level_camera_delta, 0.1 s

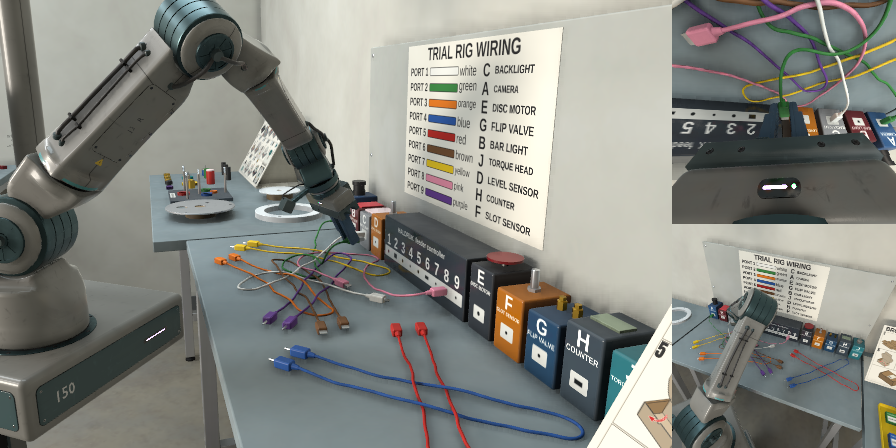R 30 316 1172, 41 87 29, -56 -1 83, 15. Base. Camera 1237, 0 24 97, 100 0 0

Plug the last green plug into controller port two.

R527511470500524500485 B500500500
